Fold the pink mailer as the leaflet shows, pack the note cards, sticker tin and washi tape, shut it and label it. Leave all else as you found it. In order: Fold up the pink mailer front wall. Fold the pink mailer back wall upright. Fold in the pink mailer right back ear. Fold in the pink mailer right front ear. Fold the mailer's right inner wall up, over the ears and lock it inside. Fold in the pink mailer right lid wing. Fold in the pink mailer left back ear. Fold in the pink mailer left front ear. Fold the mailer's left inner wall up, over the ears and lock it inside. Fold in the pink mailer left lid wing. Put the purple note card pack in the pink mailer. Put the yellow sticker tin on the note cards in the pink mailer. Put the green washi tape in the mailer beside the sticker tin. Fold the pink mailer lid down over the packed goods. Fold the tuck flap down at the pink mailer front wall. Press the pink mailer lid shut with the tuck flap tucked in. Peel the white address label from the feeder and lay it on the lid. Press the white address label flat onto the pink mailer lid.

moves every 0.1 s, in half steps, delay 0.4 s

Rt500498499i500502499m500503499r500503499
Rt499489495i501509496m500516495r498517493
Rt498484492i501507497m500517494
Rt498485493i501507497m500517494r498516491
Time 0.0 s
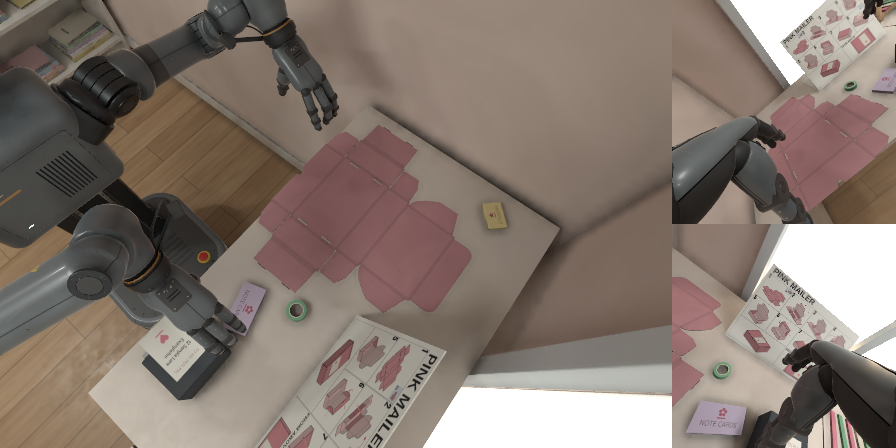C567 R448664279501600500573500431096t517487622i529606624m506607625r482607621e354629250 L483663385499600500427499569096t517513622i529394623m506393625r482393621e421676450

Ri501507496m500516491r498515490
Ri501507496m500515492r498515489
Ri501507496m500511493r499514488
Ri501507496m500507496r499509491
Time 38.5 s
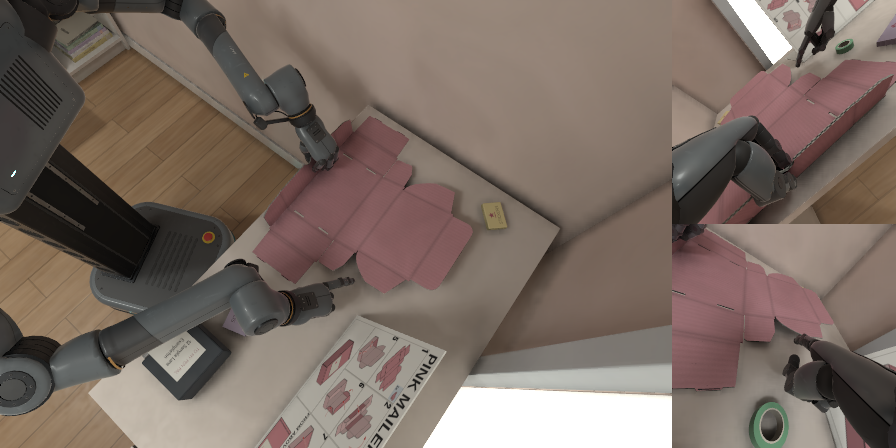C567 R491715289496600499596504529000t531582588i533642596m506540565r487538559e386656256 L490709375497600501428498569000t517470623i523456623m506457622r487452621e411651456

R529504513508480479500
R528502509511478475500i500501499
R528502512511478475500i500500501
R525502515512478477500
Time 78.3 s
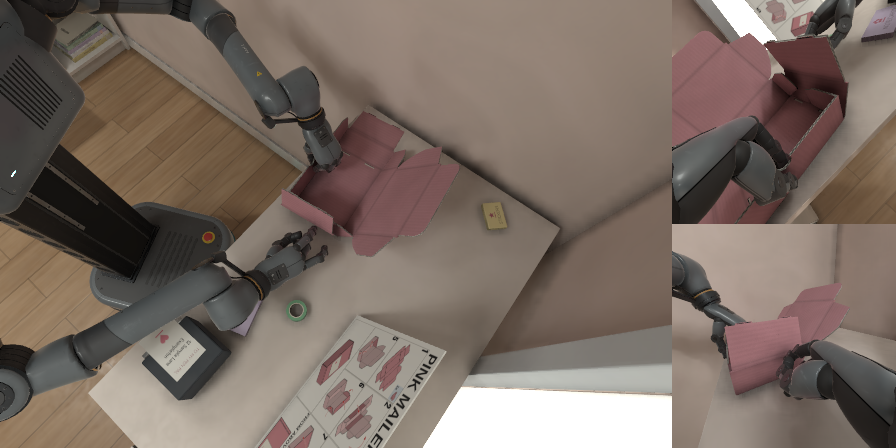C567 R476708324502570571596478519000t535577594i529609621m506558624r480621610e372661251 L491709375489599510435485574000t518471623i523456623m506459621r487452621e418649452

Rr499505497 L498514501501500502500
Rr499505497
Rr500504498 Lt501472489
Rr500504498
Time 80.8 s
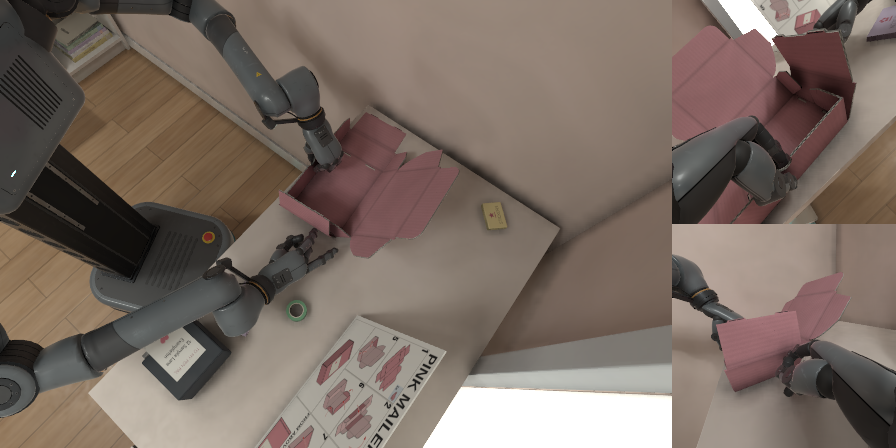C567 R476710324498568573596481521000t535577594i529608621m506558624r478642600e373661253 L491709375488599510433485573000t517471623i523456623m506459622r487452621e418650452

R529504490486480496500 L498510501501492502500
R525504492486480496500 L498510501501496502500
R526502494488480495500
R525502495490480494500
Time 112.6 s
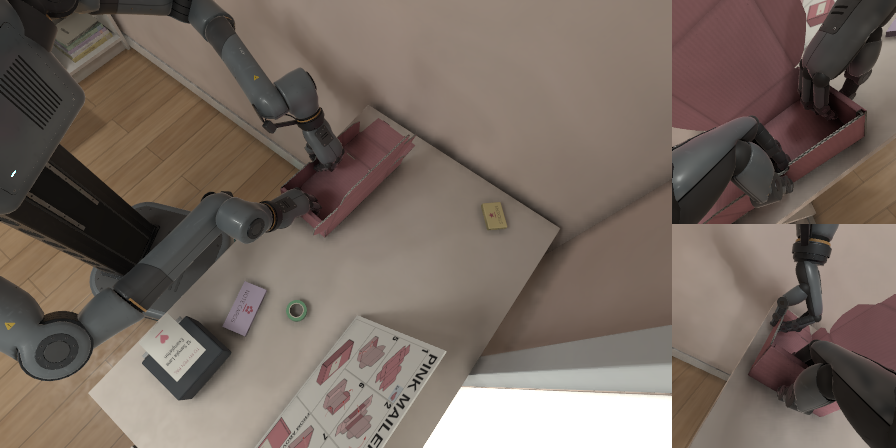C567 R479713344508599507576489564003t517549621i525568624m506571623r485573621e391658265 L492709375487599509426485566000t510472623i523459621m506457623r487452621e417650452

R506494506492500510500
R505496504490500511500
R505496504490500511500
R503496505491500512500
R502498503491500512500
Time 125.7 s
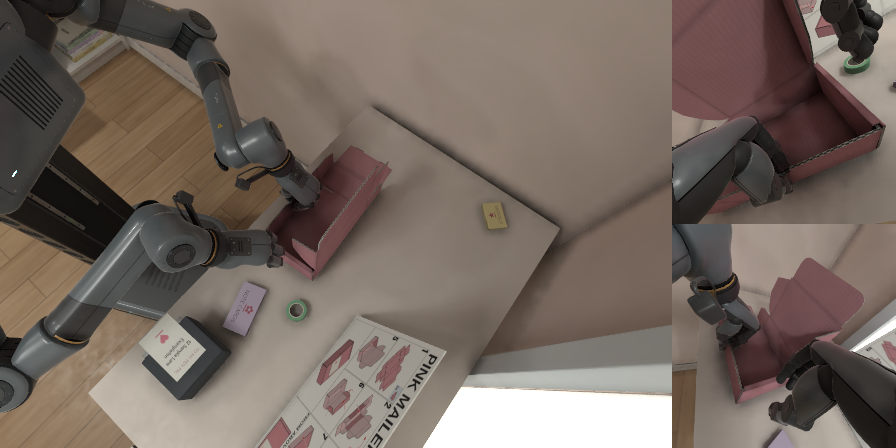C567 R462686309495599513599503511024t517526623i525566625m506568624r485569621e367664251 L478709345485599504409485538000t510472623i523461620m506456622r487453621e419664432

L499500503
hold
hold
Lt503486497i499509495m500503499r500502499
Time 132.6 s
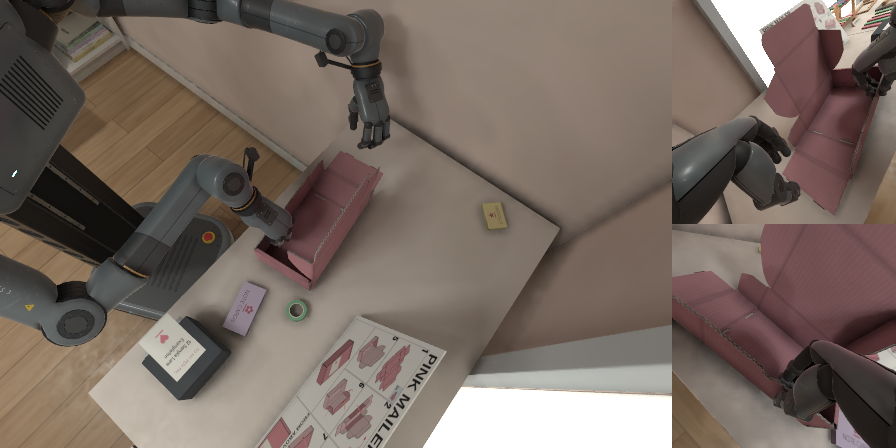C567 R468707333485598510586518453000t516538623i524552625m506552624r487550621e387670279 L515685383485599498455495589037t517480624i526427625m506427625r485427621e432642440

Lt529484498i502478499m500487503r500495501
Lt548463486i504455491m500462502r498475501
Lt546445469i506447481m500443492r496455494
Lt519438457i504459478m500442478r495444480
Lt493452465i503478484m500465481r496457477
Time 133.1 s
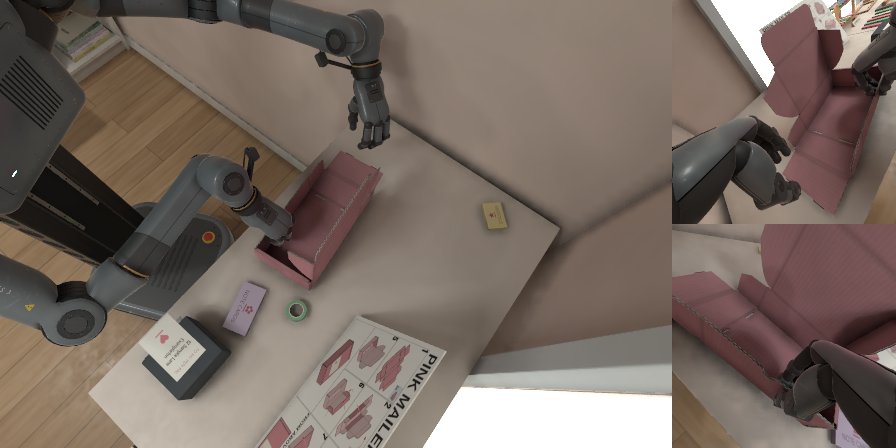C567 R468707333485598510586518453000t516538623i524552625m506552624r487550621e387670279 L515685383485599498455495589039t527476624i527420625m506423626r485426621e432642440

Rt505529486i499482492m500493497 Lt486474481i501491492m500485489
Lt492493496i500498498m500498498
Lt497504506i499507506m500520512r501508506
Lt492511513i498514511m500575513r505549521
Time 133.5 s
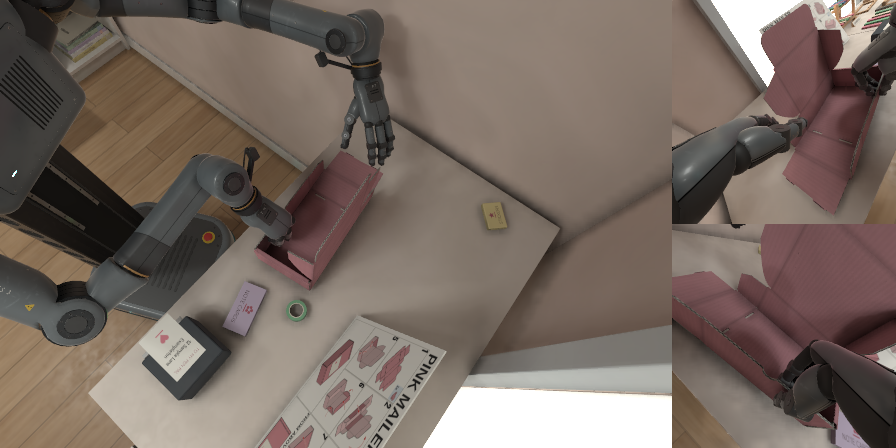C567 R468707333485598510586518453000t516538623i524552625m506552624r487550621e387670279 L515685383485599498455495589032t571408582i532364604m506356610r479365606e432642440

Lt483516515i497524517m500600476r508593499
Lt477514511i498519512m500576442r507589453
Lt482511505r503551444
Li499506503r500511465
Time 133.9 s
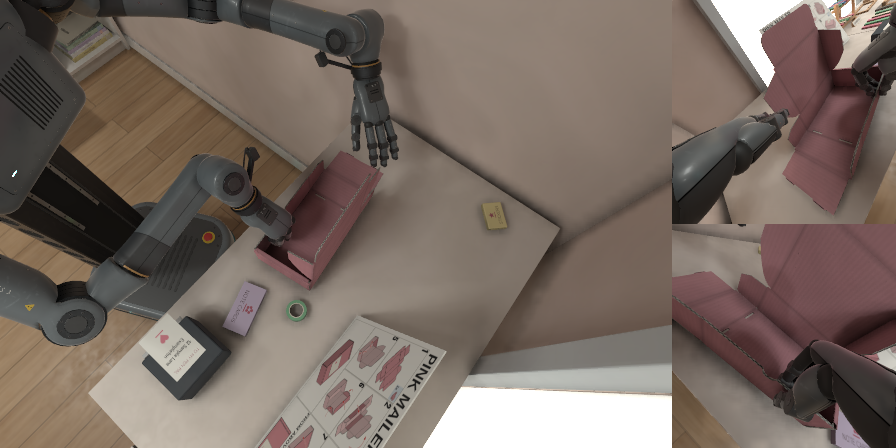C567 R468707333485598510586518453000t516538623i524552625m506551624r487549621e387670279 L515685383485599498455495589012t560405583i532369608m506384624r480375612e432642440

Lt497505502m500499493
Lt499503502r500499494
R499502498 L506512483499500503500t499501501i500501500
R499504498 L522534450499496510500r500499497
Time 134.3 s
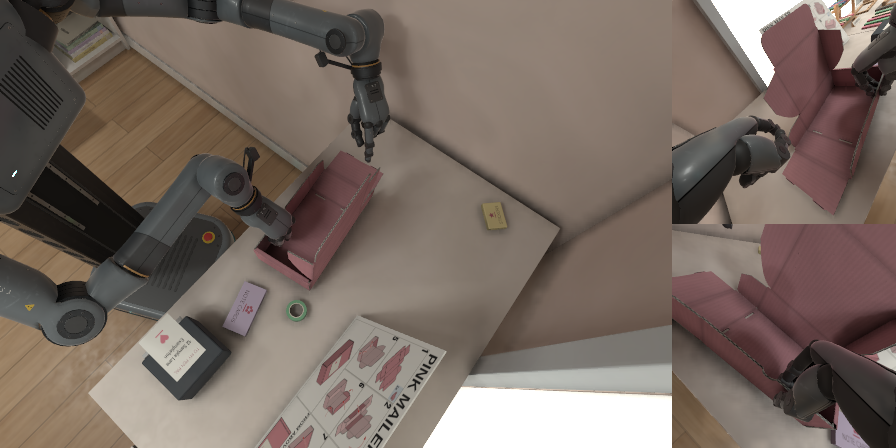C567 R468707333485598510586518453000t516538623i524552625m506551624r487549621e387670279 L515685383485599498455495589000t537420594i530388620m506460567r487464565e432642440

R500506500 L531552431498494513500
R502508499 L531560431498496513500t500500499
Rm500495497 L519568449498496508500
L502574476
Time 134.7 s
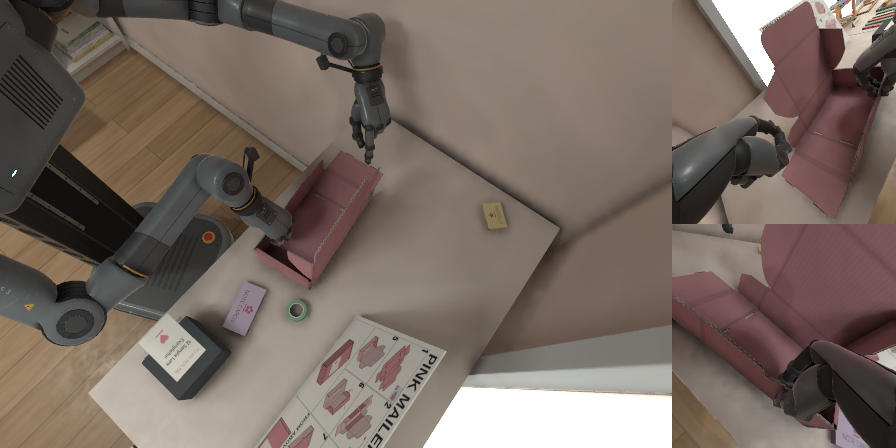C567 R468707333485598510586517453000t516538623i524552625m506551624r487549621e387670279 L517688379481598497454494589000t535423595i529390621m506459564r487463560e435642434

L478564502499500498500
L456536516498500492500
L440514517496502489500
L431506506493502488500e442534587
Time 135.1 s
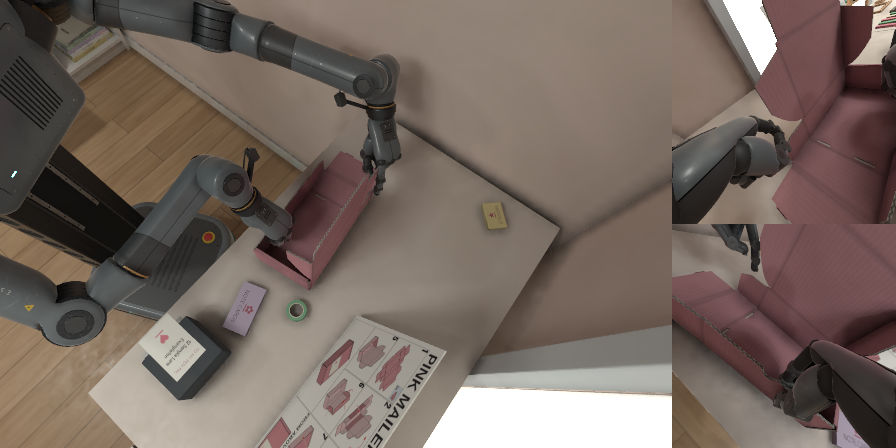C567 R468707333486598510586517453000t516537623i524551625m506551624r487549621e387670279 L521702367475597495452492588000t535422594i530390621m506459564r487463560e440643418

L434504486493502488500
L442504465493504488500
L461504449494504490500
L481506439494504490500
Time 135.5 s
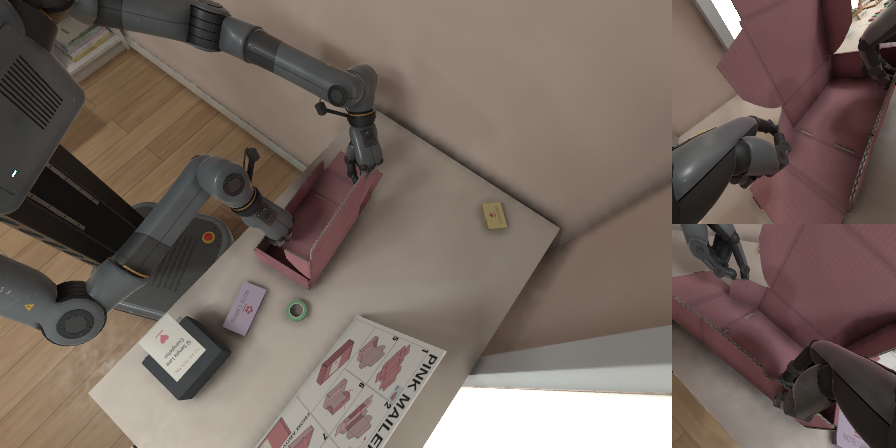C567 R468707333485598510586518453000t516537623i524551625m506551624r487549621e387670279 L509707370482598492453498588000t535423594i530389620m506459564r487463560e429652434

R500506500 L497508439494502490500
L511508445494502490500
L515504463496502493500i500499500
L509502483
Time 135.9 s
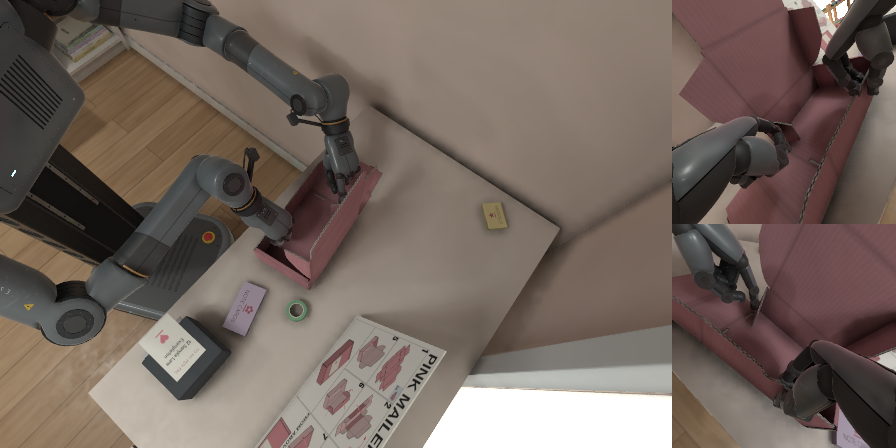C567 R468707333485598510586518453000t516537623i524551625m506551624r487549621e387670279 L500709360491599488455506589000t535423594i529391621m506459564r487463560e423657438

Li500498500
Rt505530486m500496498 Li500497499
L498492517
L491478547
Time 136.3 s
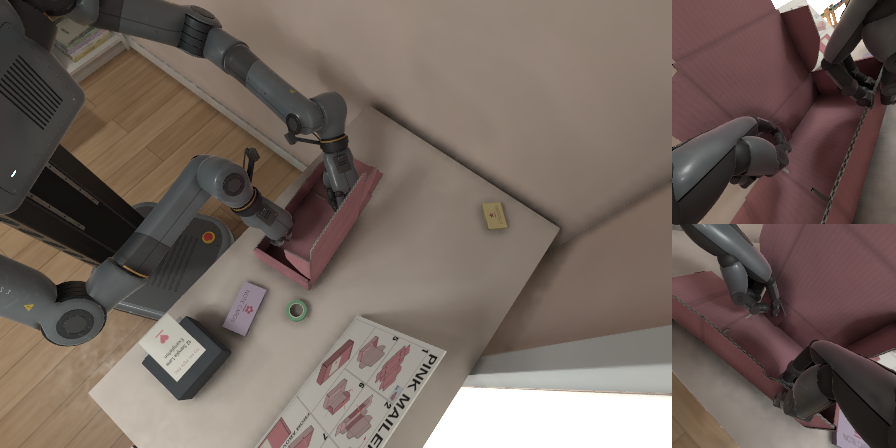C567 R468707332486598510586517453000t516537623i524551625m506551624r487549621e387670279 L502710351495599485456511589000t535423594i529392621m506459564r487463560e424659433

L490460566i500497499
L497444569i500498499
L490446566505498501500i500500499
L471462568511494503500i500501500
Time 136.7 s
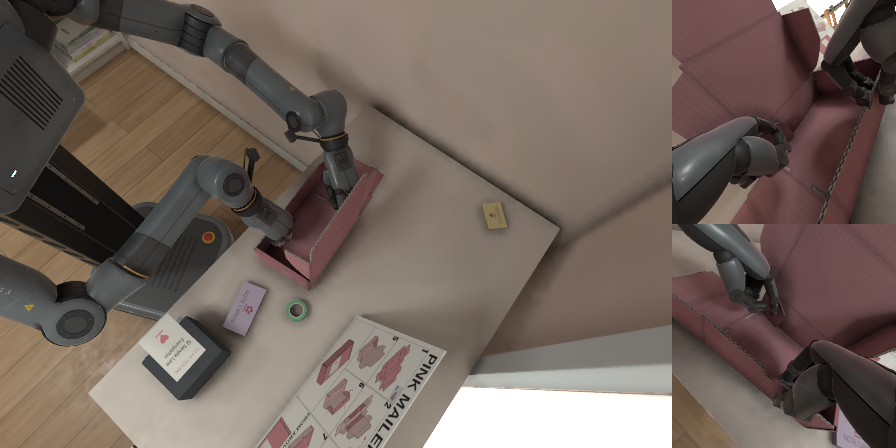C567 R468707332485598510586518453000t517537623i524551625m506551624r487549621e387670279 L502707356495599485456511589000t535423594i530390621m506459564r487463560e422658437

L452478572515492503500
L444488575518492503500i500501501
L440492572517490506500
L440494572517490506500
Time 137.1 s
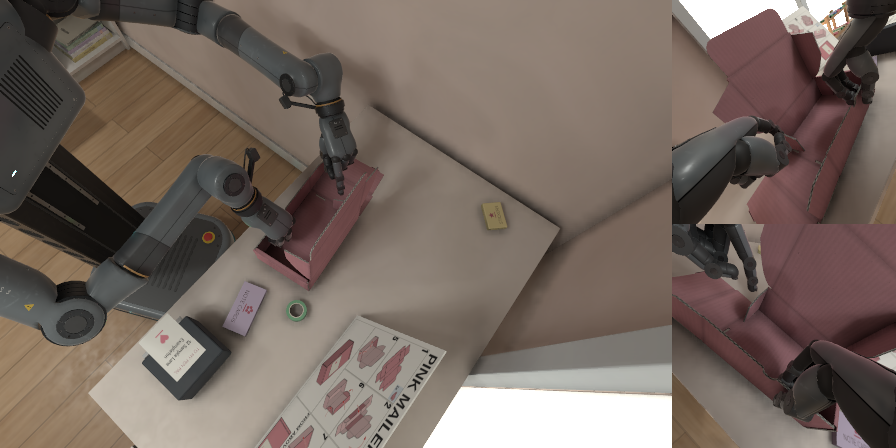C567 R468707332485598510586518453000t517537623i524551625m506551624r487549621e387670279 L498697371495599489454508589000t535423594i530389620m506459564r487463560e417653450

L455496554514494504500
Ri498482491m500496499 L480498526
hold
L502502499501500502500
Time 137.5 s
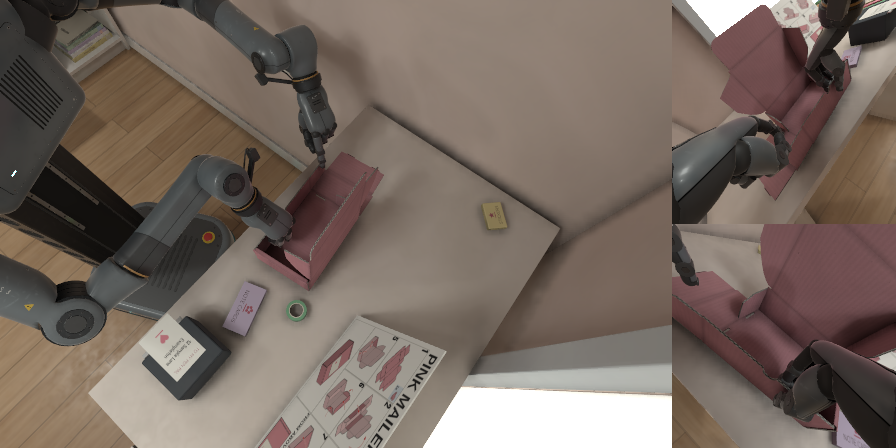C567 R468707332485598510586517453000t517537623i524551625m506551624r487549621e387670279 L485695388493600502448495585000t535423594i530390621m506459564r487463560e406646463

hold
hold
L505536497
L510568489501502502500
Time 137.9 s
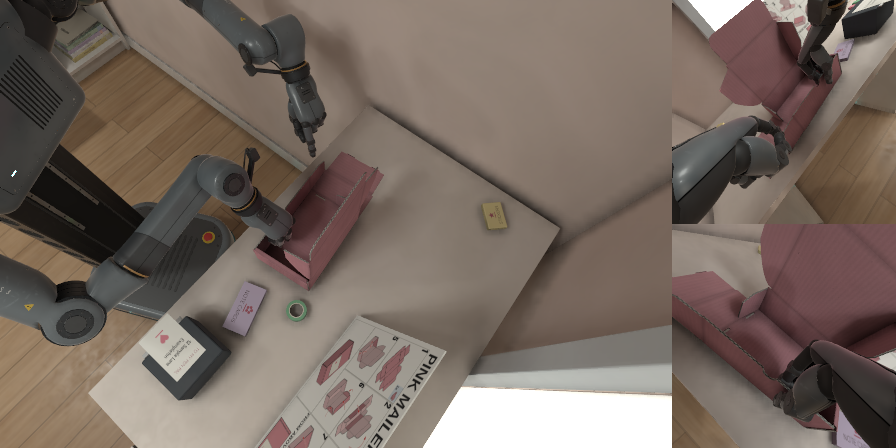C567 R468707332485598510586517453000t517537623i524551625m506551625r487549621e387670279 L482694392493600504447492584000t535423594i529390621m506459564r487463560e404644466

L527556475504504507500
L544530460507508512500
L546510445509508516500
L537498437512508516500i500499499
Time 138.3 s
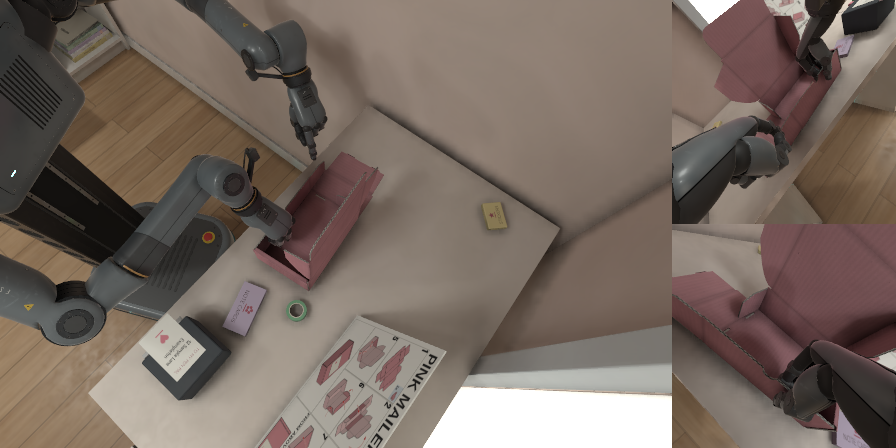C567 R468707333486598510586517453000t517537623i524551625m506551625r487549621e387670279 L483702391492600505447491585000t535423594i529390621m506459564r487463560e404647463

L518490432513510518500i500498499
L498488429514510520500
L477490437514508520500i500497499
L461492449516508519500
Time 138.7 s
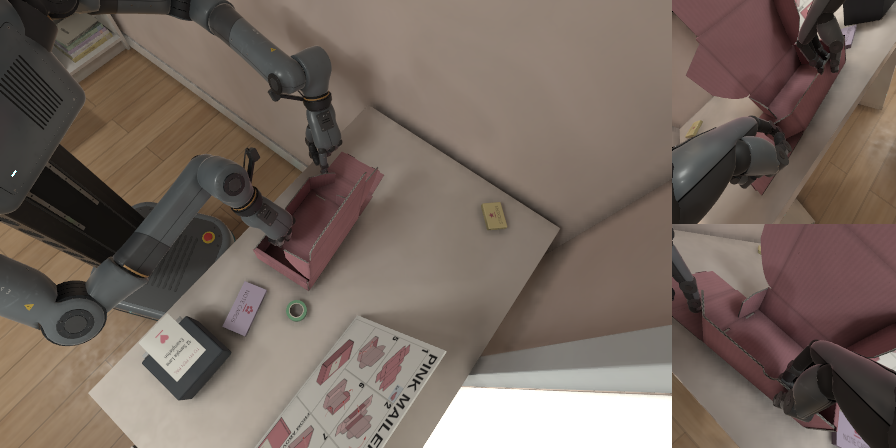C567 R468707332486598510586517453000t517537623i524551625m506551625r487549621e387670279 L492705380481597513454480587000t535423594i529392622m506459564r487463560e420650449

L452492470515506517500i500498499
L452492486514506515500i500498499
L469496495508504509500
hold
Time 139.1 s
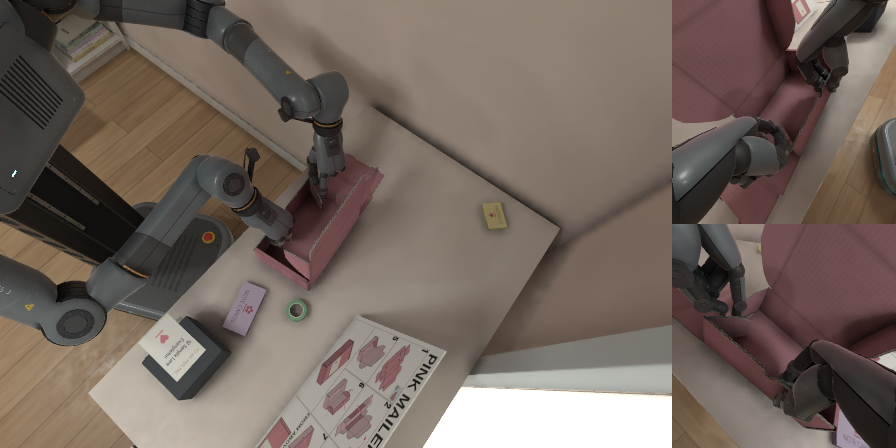C567 R468707332486598510586517453000t517537623i524551625m506551625r487549621e387670279 L487703367468591525464464586000t535423594i530390621m506459564r487463560e429649437

Lt500501501i500501500
L505500501
L534488506t500501502
L562472515i500501501
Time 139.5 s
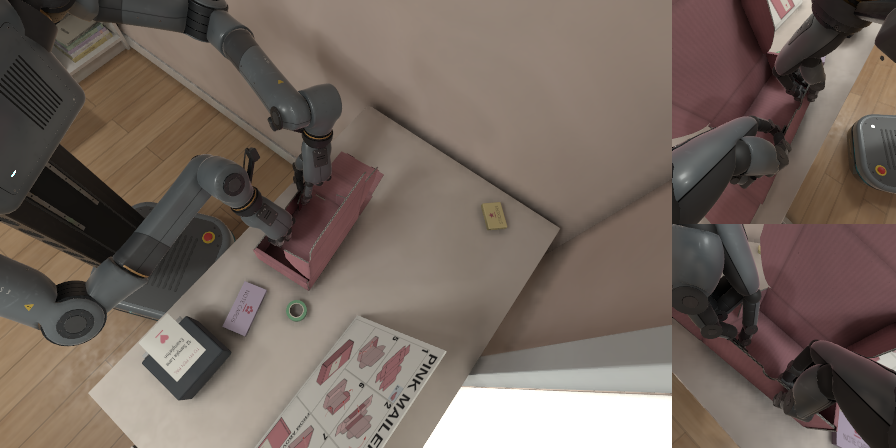C567 R468707333486598510586517453000t517537623i524551625m506551625r487549621e387670279 L480701366463587532469456584000t535422593i530388620m506459564r487463560e430649436

L567452528498498501500i500502501
L558442540495494499500i500501501
L540456553490484494500t500500499
L522482561487474494500
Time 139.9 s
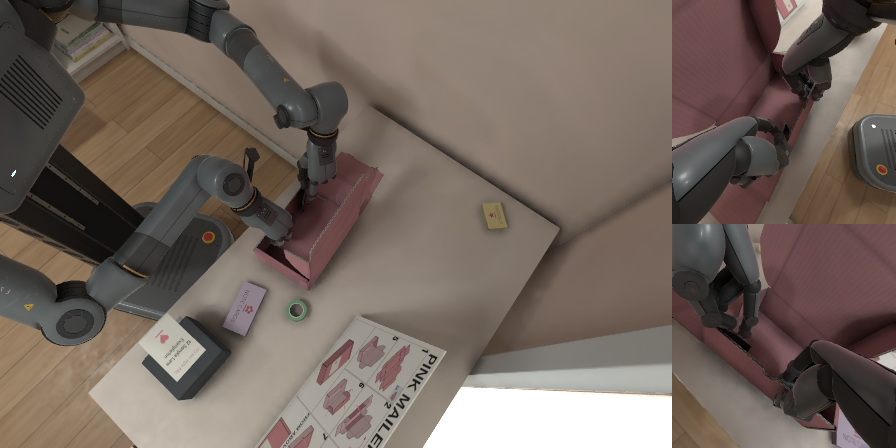C567 R468707333486598510586517453000t517537623i524551625m506551625r487549621e387670279 L487698367463587532469456584000t535423595i530389620m506459564r487463560e433647433

L514498564484470493500
L512504560484470493500
R497504499502498499500 L508508558484472493500
R499504498503496498500 L506510557487472494500e457500553
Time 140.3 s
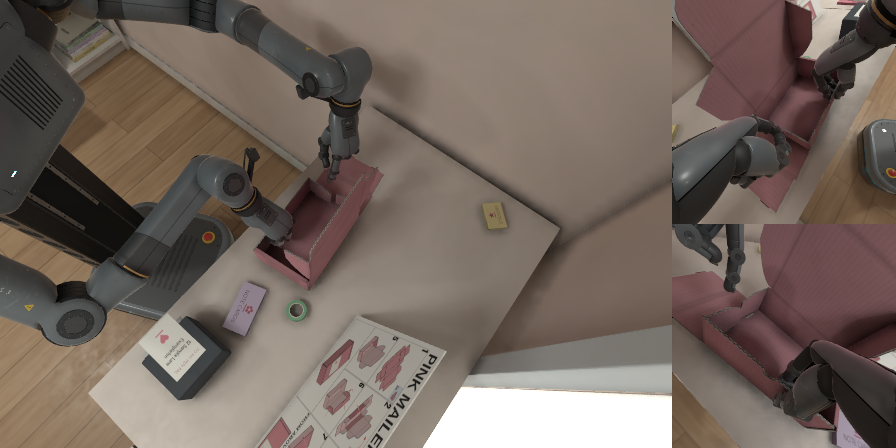C567 R468707333486598510586517453000t517537623i524551625m506551625r487549621e387670279 L496690378462590521458463583000t535423594i530390621m506459564r487463560e432643438

R501500497503494498500 L502514555488470495500
R500496496503492498500 L498520552490470494500
R501492495507490496500 L494526550491472496500
R502490496509488495500e491494477 L490528550494472497500
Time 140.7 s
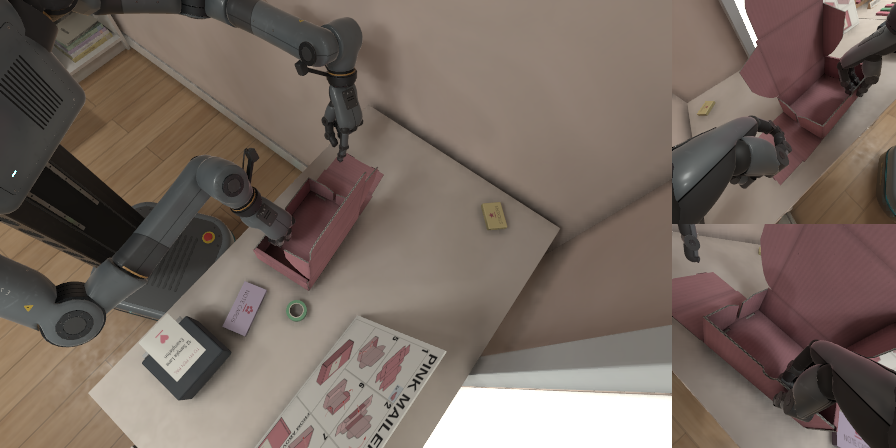C567 R468707333486598511587517454000t517537623i524551625m506551625r487549621e386670278 L498691390464593502439475575000t535423594i530390621m506459564r487463560e423644450

R504488495509488495500t504530486i498480490m500497498 L488530547495472499500
R503488494510486494500 L488532547495472499500
R503490494510486494500 L488534547495472499500
R503490494509486495500 L487530545495474499500
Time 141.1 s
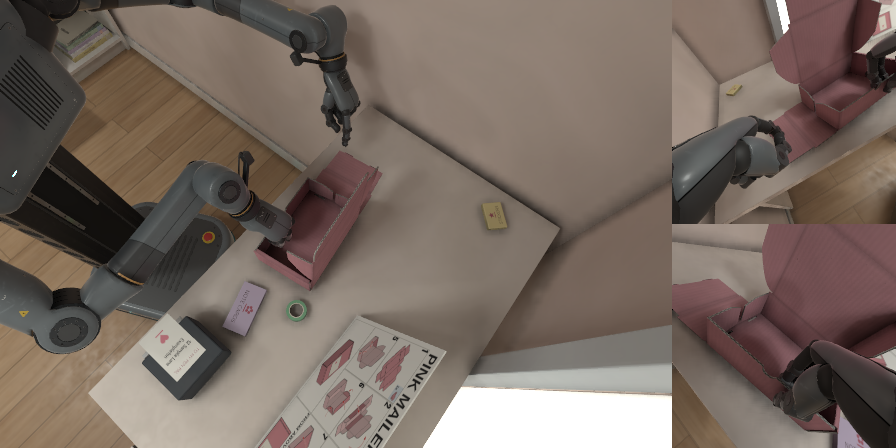C567 R468706332488598514591516461000t517537623i524552625m506551625r487548620e384670274 L497696401468594488423482561000t535423594i530390621m506459564r487463560e413646459

R501492495507492496500 L490518527496484498500
hold
R500500500
hold
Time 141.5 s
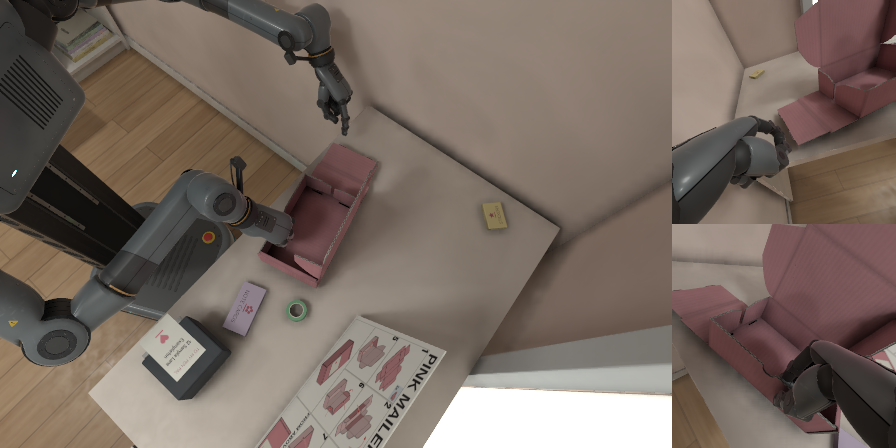C567 R469703331491598519595514472000t517538623i524552625m506551624r487547620e382669270 L495703410473593477412485544000t535423594i530390621m506459564r487463560e403647464

hold
hold
hold
L499500498
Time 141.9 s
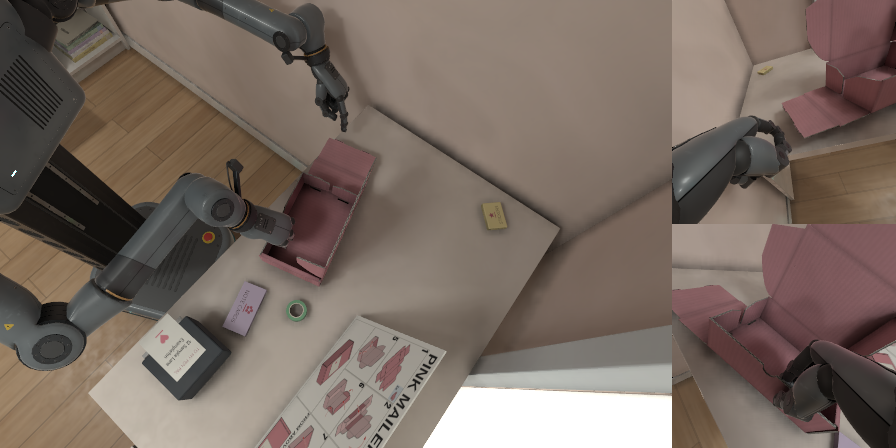C567 R469703330491597521595514473000t517538623i524552625m506551624r487547620e381669269 L495704411474594476410486542000t535423594i530390621m506459564r487463560e401647465

Rm500498499r500498499
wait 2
L509520488498500501500
L519538473497498502500
L520542467495500503500
L513536467495502503500
R500502500498498501500 L501522467493502504500
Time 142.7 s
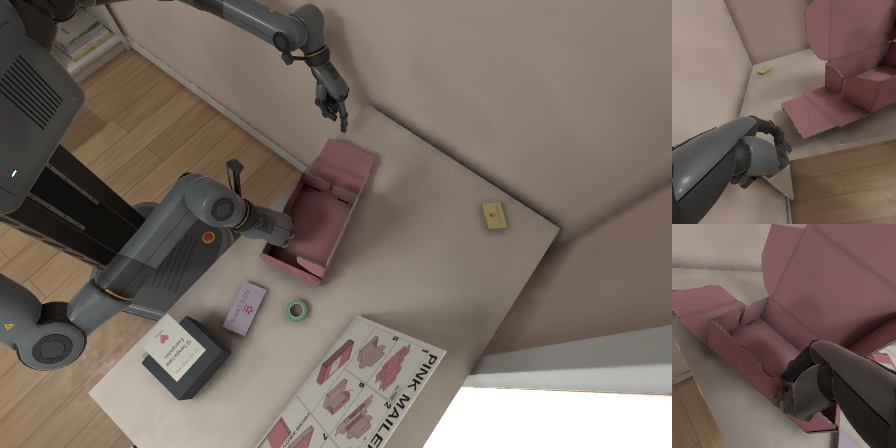C567 R469703330491598520595514473000t517538623i524552625m506551624r487548620e381669269 L495704411474594476410486542000t535423594i530390621m506459564r487463560e402648464

R499506503497498502500 L492504470492504502500
R500516504494498506500 L490492478
R501522506491498508500 L494482485
R502520508490498506500 L494472485500504500500
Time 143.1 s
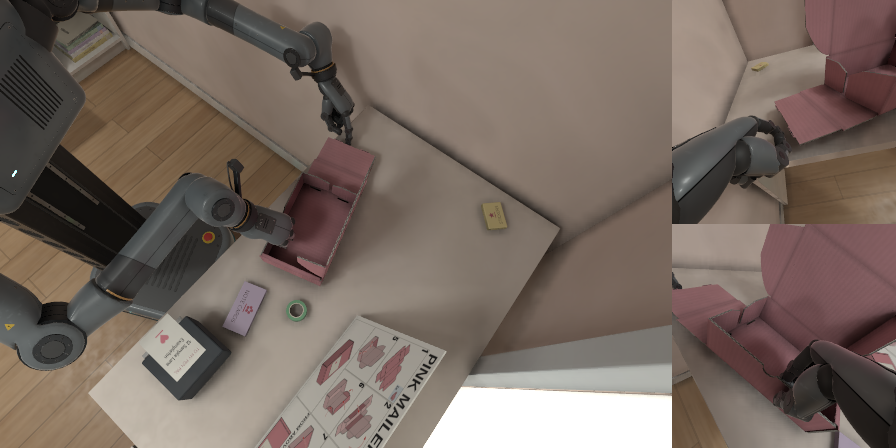C567 R469703330491598520595514473000t517538623i524552625m506551624r487548621e381669269 L498713403471592472411485544000t535423594i530390621m506459564r487463560e407653458

R503514505493498504500 L493462483500510500500
R502508503t504529487m500498500r500498499 L493452476500516500500
L495448473502520499500i500501500
L494450466503528498500
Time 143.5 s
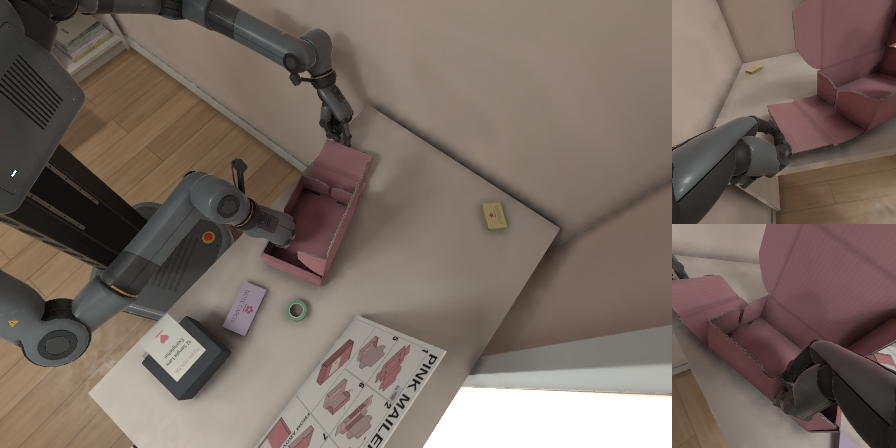C567 R469707331487598514595517473000t517538623i524552625m506551624r487548620e384668272 L496710399470591470412486545000t535423594i530389621m506459564r487463560e406653458

L495456464503532498500
L496466461503536498500
L498476464503534498500t500500501
L499486479503522498500
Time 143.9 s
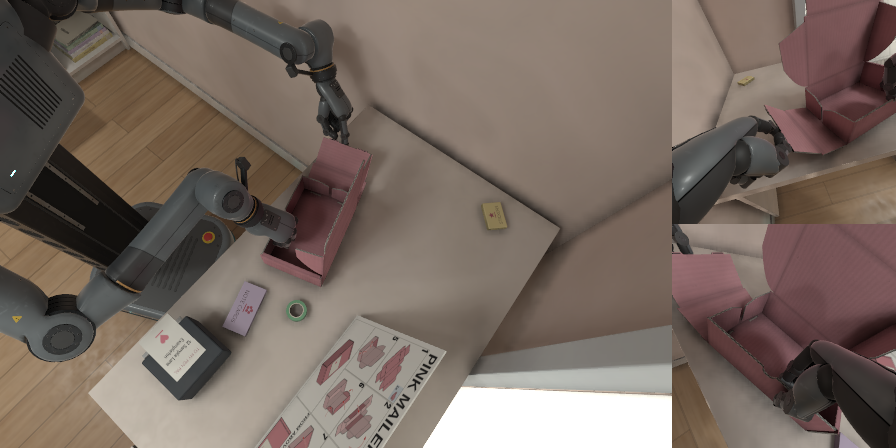C567 R469707331486598512595517473000t516537623i524552625m506551625r487548620e385668272 L495700394468591475418486556000t535423594i530390621m506459564r487463560e410649458

R499508503
hold
Rt504530486i498479489r500499500
hold
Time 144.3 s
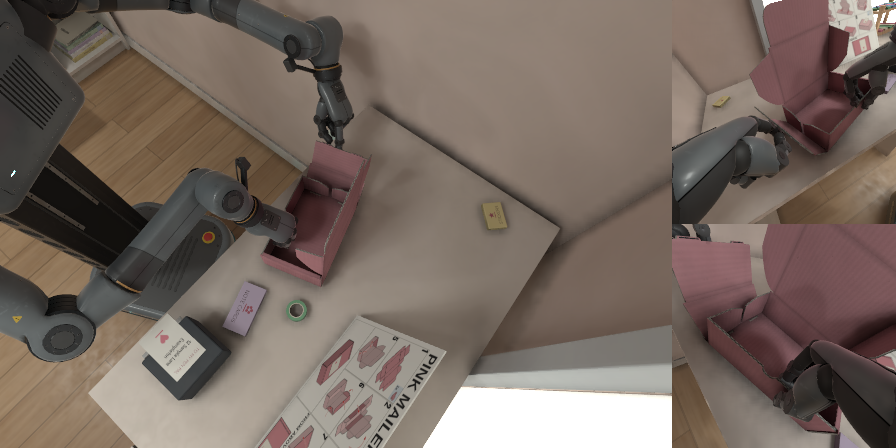C567 R470707331486598512595517473000t516537623i524552625m506551625r487548620e385668273 L493693387465592486434486574000t535423594i529390621m506459564r487463560e416648454

hold
hold
L503502501
hold
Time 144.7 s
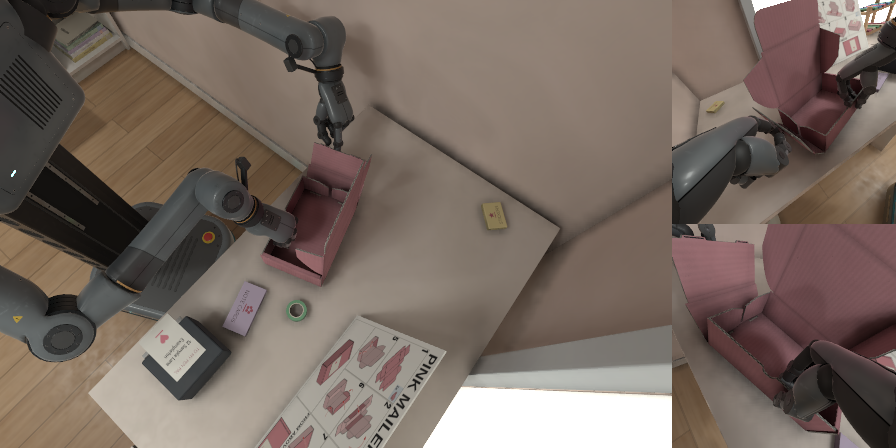C567 R470707331486598512595517473000t516537623i524552625m506551625r487548621e385668273 L493693387465593487435486574000t535423595i529390621m506459564r487463560e416648454

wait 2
Lt500502502m500501501
Lt499515515i500501501m500502512r500502505
Lt493547530i500502502m500489540r501501527
Lt486573526i500504503m500458555r499478554
Lt485566513i500503502m500435543r496443554
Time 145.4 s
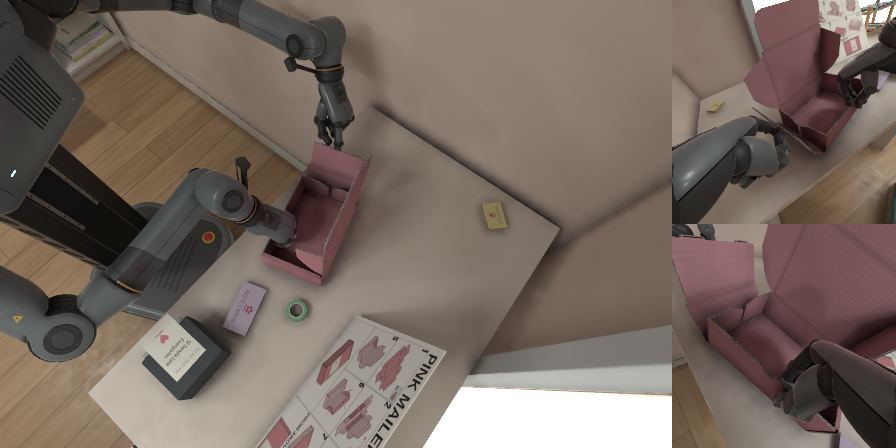C567 R470707331486598512595517473000t516537623i524552625m506551625r487548621e385668273 L494693387465593487435486574000t535423595i529390621m506459564r487463560e416648454

Lt488546499m500446519r494432531
Lt494523495r496458507
Lt497511497m500490499r498481498
Lr499491498
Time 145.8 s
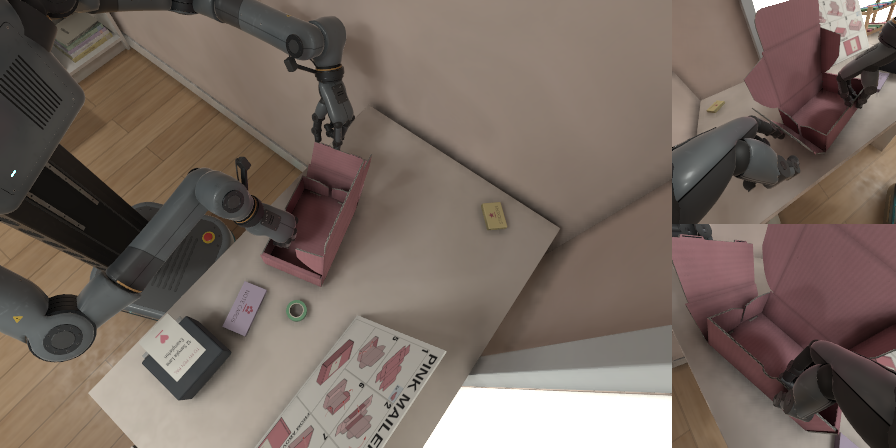C567 R470707331486598512595517473000t516537623i524552625m506551625r487548621e385668273 L494693387465593487435486574048t526479626i529393623m506437616r487455604e417648454

L500500493499508498500t499492501i499505501m500505499r500502499
L502498480499520491500t500486502i499511502m500512500r501510499
L502496471502530487500t500489501i499511501m500512500r501511500
L501496469502532487500t500489500i499511500m500512500r501511500
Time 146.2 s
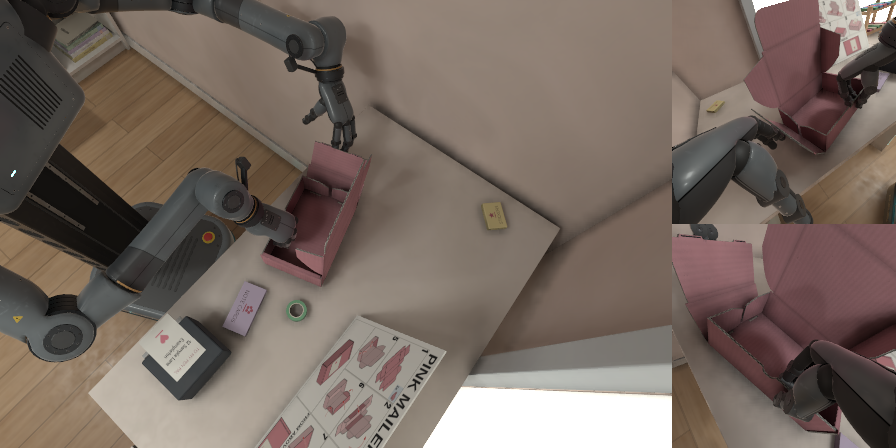C567 R470707331486598512595517473000t516537623i524552625m506551625r487548621e385668273 L494693387465593487435486574096t517512622i529394623m506394625r482398622e417648454

L503498470499532487500t500490500i499510500m500512500r501512500
L502500471498532485500t500489500i499510500m500512500r501512500
L501500469495532484500t500495500i499509500m500505500r500505500
L501502469494530485500t500497500i500503500m500504500r500504500
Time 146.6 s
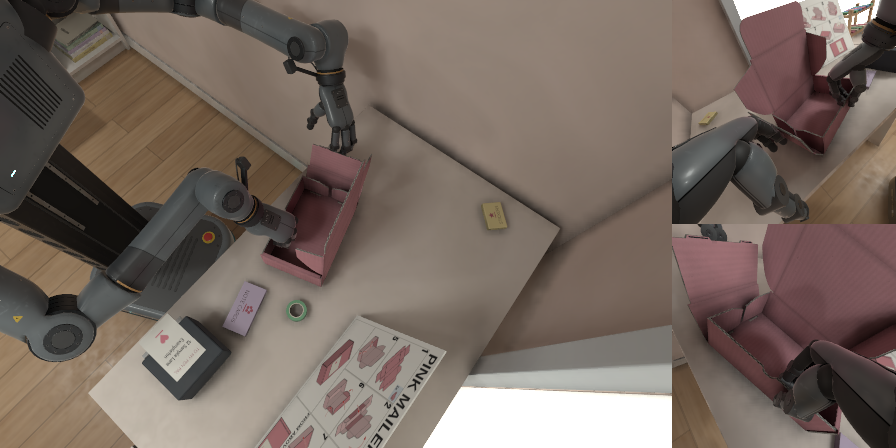C567 R470707331486598512595517473000t516537623i524552625m506551625r487548621e385668273 L494692383469595493447490584077t517499624i528406625m506406625r483406621e420648451

L501504469494530485500t500501500i500499500m500501500r500502500
L502504471494530485500t500492499i500503499m500504499
L499506470491530484500t501481497i499510498m500506499
L499506470489528485500t502472495i499515498m500509499
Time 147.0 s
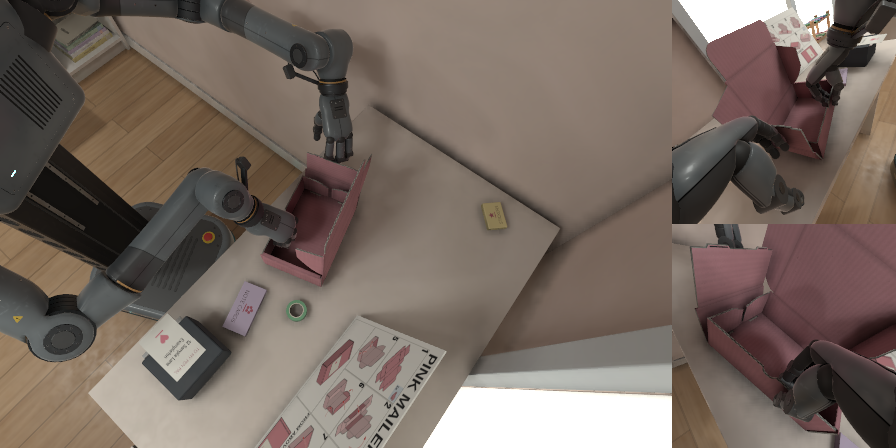C567 R470707331486598512595517473000t516537623i524552625m506551625r487548621e385668273 L494692376479598496468497595054t517489624i527419625m506418625r484418621e423649447

L499506470487526487500t499506501i500496501m500498501
L498506469488528488500t499515502i501489501
L497510467489528490500i501487501m500491501
L496518465491526493500i501488500m500494500
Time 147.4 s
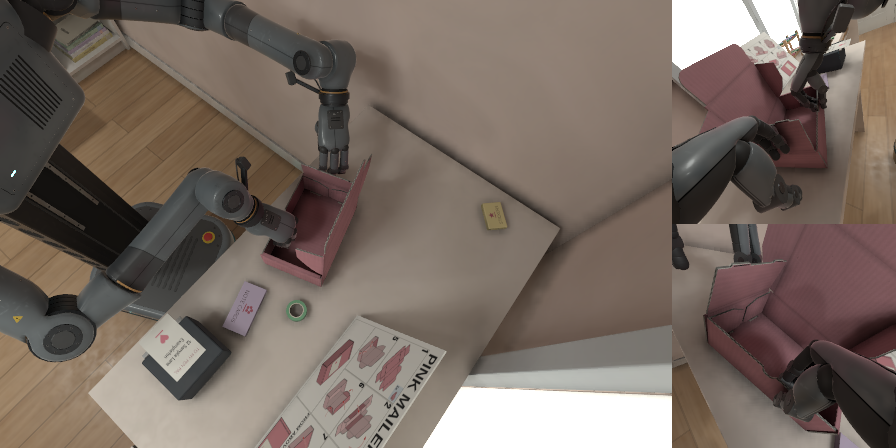C567 R470707331486598512595517473000t516537623i524552625m506551625r487548621e385668273 L494693370490599493491506599035t518476622i526427624m506423624r484420621e424651443

L497526467496522498500i501486501
L499530470501520497500i501487501m500501500
L498530478503518498500
L498530485508512498500i500502500
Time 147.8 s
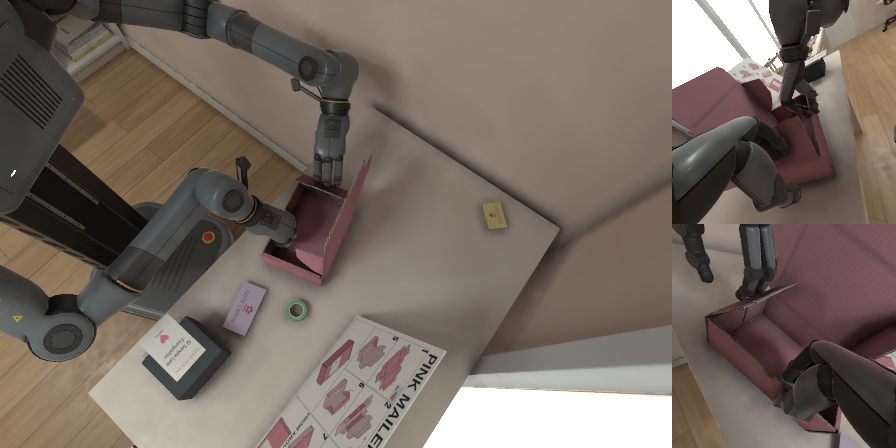C567 R470707331486598511595517473000t516537623i524552625m506551625r487548621e385668273 L494694363496599486512514598045t517485623i526427624m506420625r484420621e427652437

L498530489511506496500i499506500
L499530494512504497500i499507500
L502528499514502496500
L501528502514500496500m500500501
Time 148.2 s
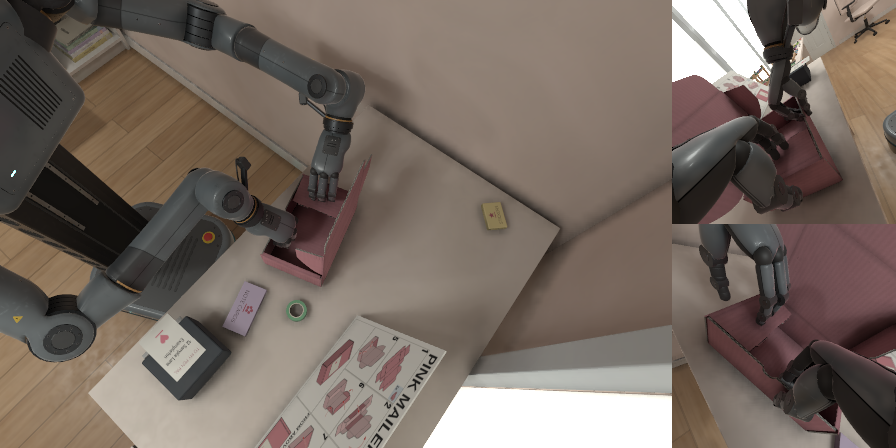C567 R470707331486598512595517473000t516537623i524552625m506551625r487548621e385668273 L494700358496599487527514595053t517486623i527413625m506420624r484420621e430653431

L501522502510500497500
hold
L501504502503500501500m500502500
hold
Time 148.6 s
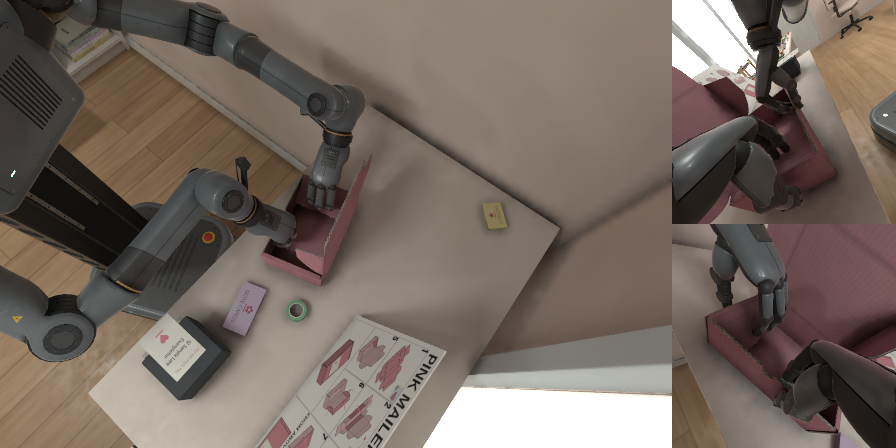C567 R470707331486598512595517473000t516537623i524552625m506551625r487548621e385668273 L493705357499600497530504595050t517486623i527420625m506419624r484420621e431653428

hold
L502506503500500500500t500497500i500503500m500501500r500503500
L502508503t500495500i500505500r500505500
L504510502498502501500i500502500r500501500
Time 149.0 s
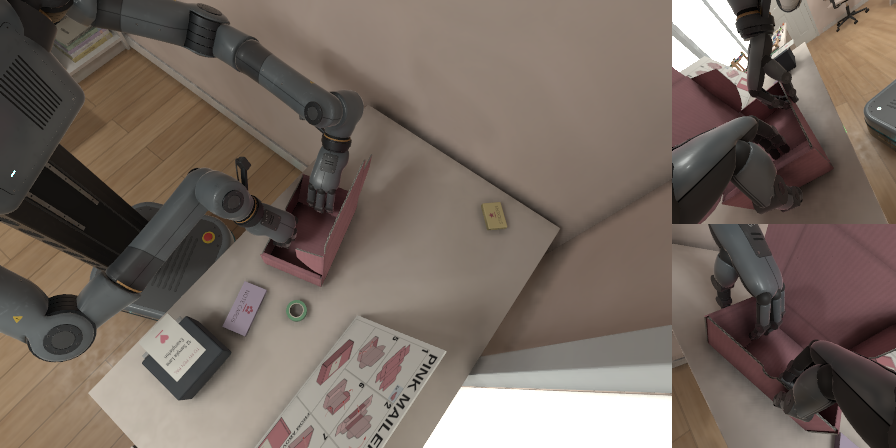C567 R470707331486598512595517473000t516537623i524552625m506551625r487548621e385668273 L493707357500600500530500595051t517486623i527420625m506419625r484420621e431653428

L505510504t500496500i500499499r500499500
L505510504t500496500
L502510503i500499500
L502510503498502501500t500497500
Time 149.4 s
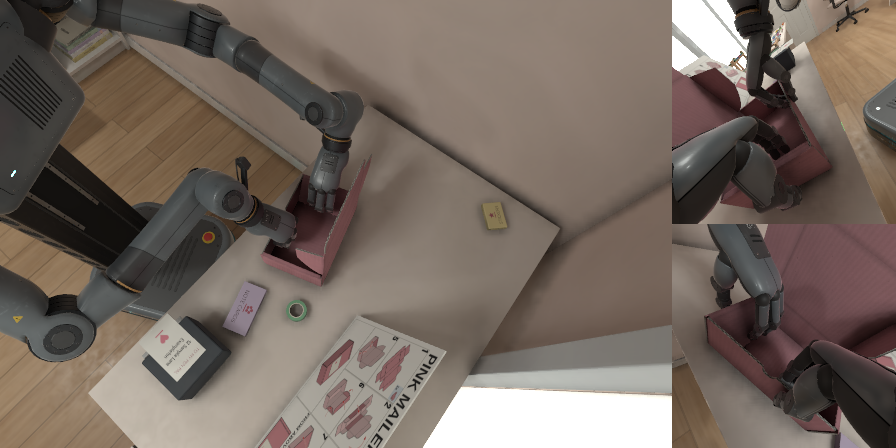C567 R470707331486598512595517473000t516537623i524552625m506551625r487548621e385668273 L493708357500600500530501595046t517483623i526423625m506419625r485422621e431653428

L503510505t500497500
L505508504t500497500
L504508502t500497500
L504510502500502500500t500497500
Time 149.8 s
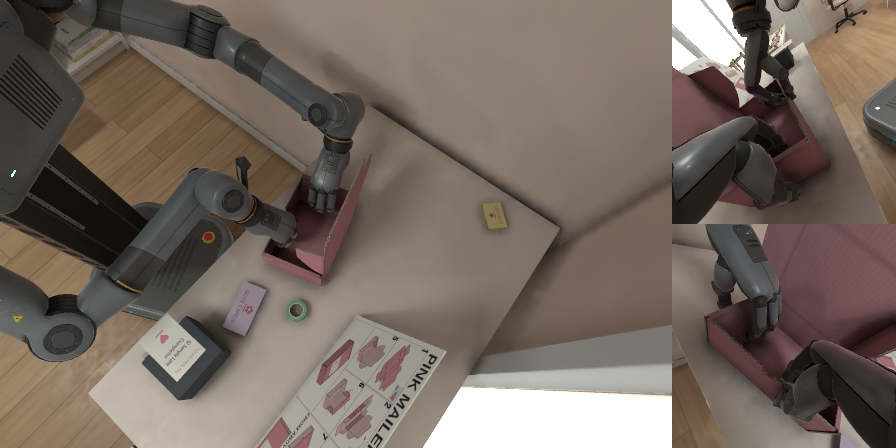C567 R470707331486598512595517473000t516537623i524552625m506551625r487548621e385668273 L494710358499600499531501595043t517479623i526421625m506419625r484420621e431653427

L504510502498502501500
L504508502t500498500
Rt505529487i498478489m500498499r500499500 L502508503t500498500
L502506503t500498500
